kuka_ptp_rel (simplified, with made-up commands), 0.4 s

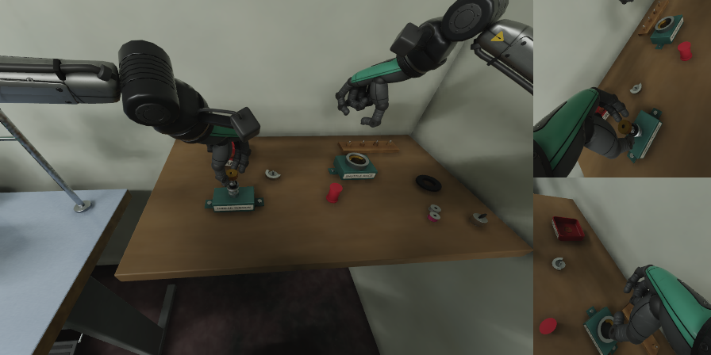R joints 91 66 -57 102 -96 77 -169, 565 -273 1016, 0 1 -100, 92 40 0, 21, tips 17 22 107, 17 72 107, 7 44 74, -10 40 66, -21 39 60. L joints 128 38 -106 116 80 -56 52, 489 2 956, 0 1 -100, -83 56 1, 31, tips 15 -24 124, 24 -70 125, 6 -70 125, -10 -40 65, -22 -40 57. Torso joints 180. Base. Camera 179 -13 1229, 72 -13 -68, -15 -99 3

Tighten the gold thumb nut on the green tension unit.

R: PTP_REL {A1 -0.15, A2 0.01, A3 -0.09, A4 0.04, A5 -0.07, A6 -0.15, A7 0.03}
R: GRIP(21.1)
L: PTP_REL {A1 3.66, A2 -16.01, A3 -1.69, A4 -5.98, A5 0.50, A6 -25.86, A7 49.05}
L: GRIP(31.3)
L: SET_little({little_x 0.4, little_y 0.0, little_z 1.0})
SET_torso({t1 1.0})
